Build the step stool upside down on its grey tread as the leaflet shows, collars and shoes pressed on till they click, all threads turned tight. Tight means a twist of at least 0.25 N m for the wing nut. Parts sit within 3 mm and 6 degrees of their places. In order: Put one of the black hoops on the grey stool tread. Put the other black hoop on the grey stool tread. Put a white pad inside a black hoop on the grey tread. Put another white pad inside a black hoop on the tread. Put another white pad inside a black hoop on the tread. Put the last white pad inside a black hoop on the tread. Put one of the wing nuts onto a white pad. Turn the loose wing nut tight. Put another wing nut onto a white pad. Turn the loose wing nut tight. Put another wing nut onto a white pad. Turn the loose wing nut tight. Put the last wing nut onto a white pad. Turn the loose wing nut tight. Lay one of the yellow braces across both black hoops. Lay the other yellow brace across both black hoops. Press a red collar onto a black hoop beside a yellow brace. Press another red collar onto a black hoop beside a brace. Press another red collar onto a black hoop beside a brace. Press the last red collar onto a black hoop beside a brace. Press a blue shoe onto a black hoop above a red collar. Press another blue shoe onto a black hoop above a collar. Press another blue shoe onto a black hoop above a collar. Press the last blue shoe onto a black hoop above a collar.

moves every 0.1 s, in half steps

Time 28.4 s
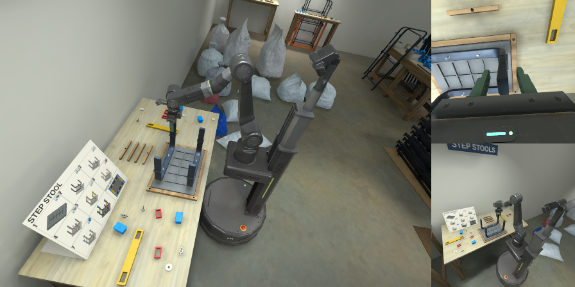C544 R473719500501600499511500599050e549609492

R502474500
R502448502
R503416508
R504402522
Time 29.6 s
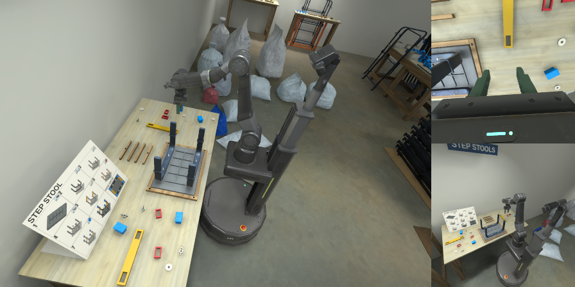C544 R476717541500600499511501599050e547610507

R511568603
R510568601
R508568602
R508566602
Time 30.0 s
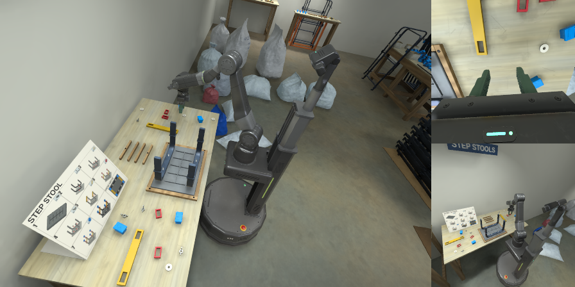C544 R478730561500600499511501599050e537617520

R510566601
R510566597
R509560588
R508550576
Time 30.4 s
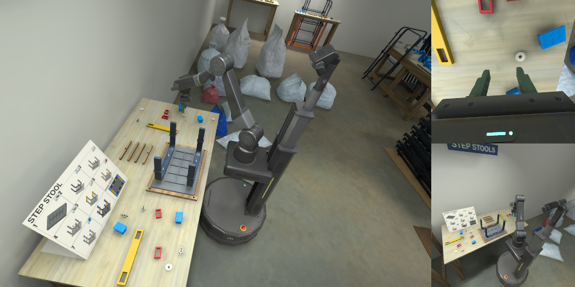C544 R480745583500600499511501599050e529627535

R506534556
R503520534
R502508516
hold
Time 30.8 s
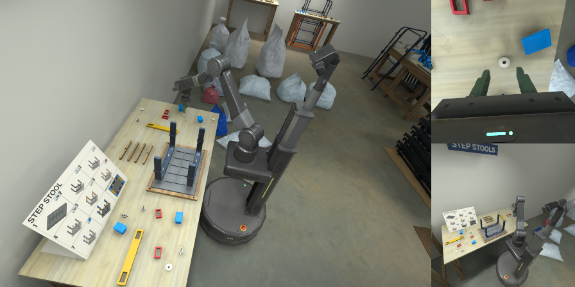C544 R480752594500600500510500599050e526633542

R502498498
hold
R502498498
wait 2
R502498496
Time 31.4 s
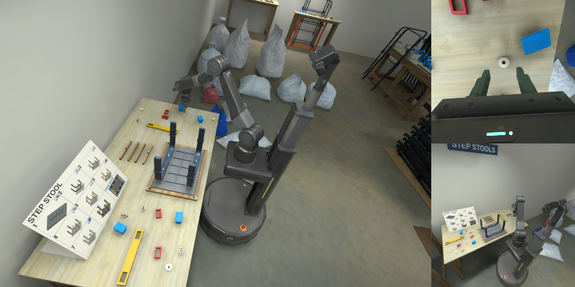C544 R480752594500600500511500599050e526633542

hold
hold
hold
R500518500
R500536500
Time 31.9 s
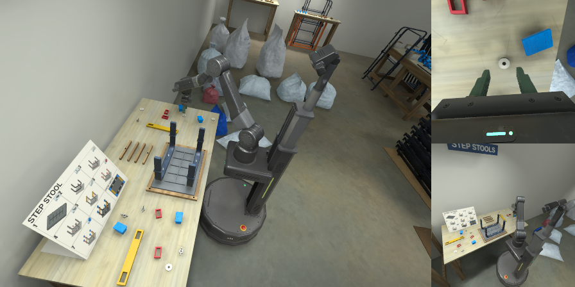C544 R480753594500600500511500599050e526633542

R500548502
R502550502
R502542500
R502530498
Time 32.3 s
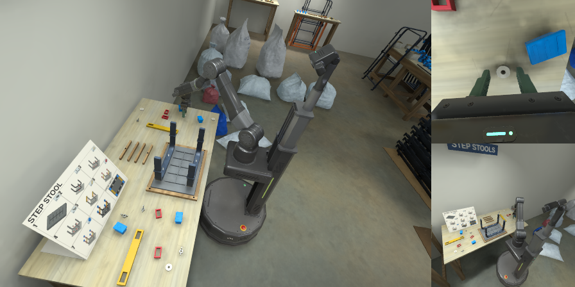C544 R480765595500600500511500599050e522639545

R502514498
hold
hold
R502496498500500500460
R502498498500500500460
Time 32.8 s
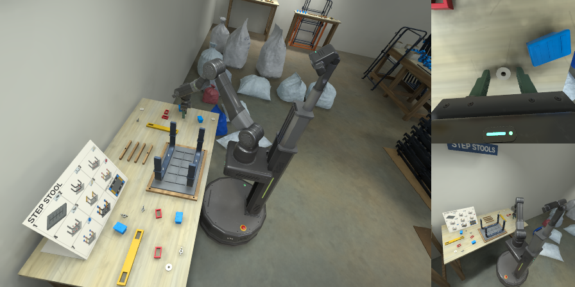C544 R480766595500600500511500599050e521640546

R500498500500500500460
R502498500500500500460
R502498498500500500474
hold
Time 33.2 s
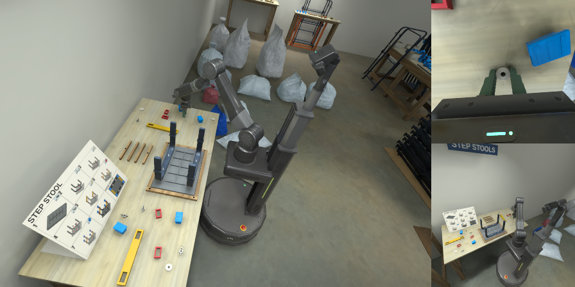C544 R480766595500600500511500599026e521640546

R500494498
R502474498
R502448498
R501418492
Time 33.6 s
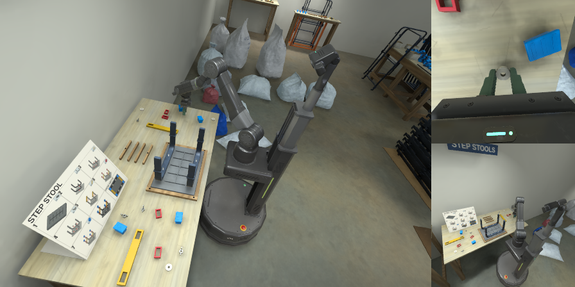C544 R480758595500600500511500599026e523637544

R498396482
R499388466
R497392452
R496400438
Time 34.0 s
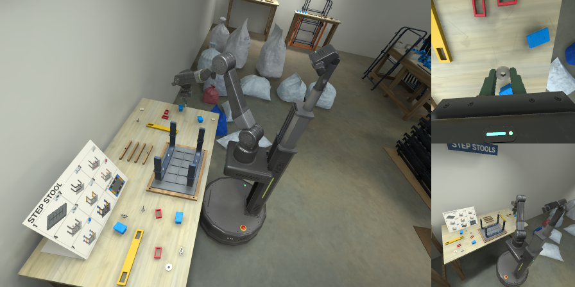C544 R480738588500600500511500599026e532625534

R494408426500500500500
R495418414
R494426404
R494436398
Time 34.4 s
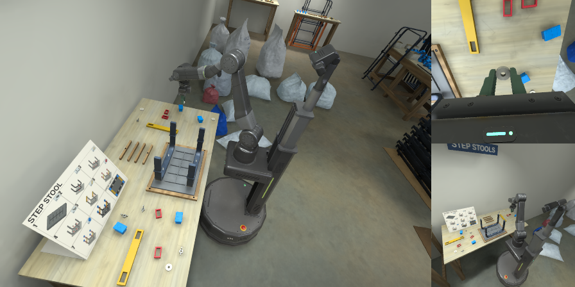C544 R478718568500600500511500599026e541615521

R493444394
R493452392
R493456390
R492462386
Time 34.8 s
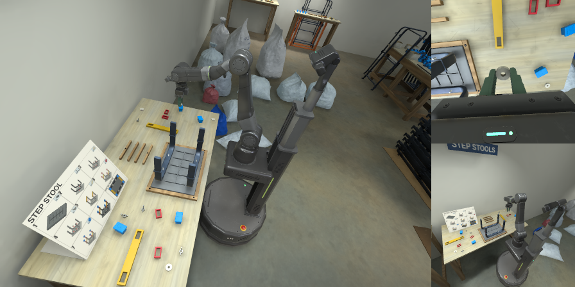C544 R476709547500600500511500599026e549609508

R492466386
R492472386
R492474384
R492476382
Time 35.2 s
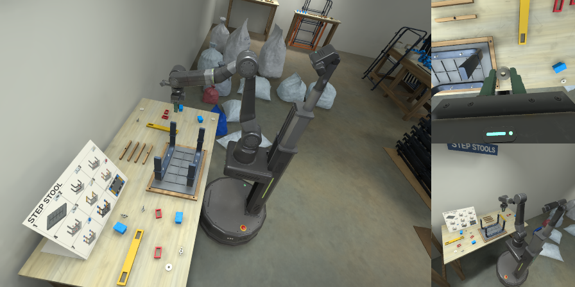C544 R474702522500600500511499599026e555606499

R492478384
R490480384
R490484384
R493508390
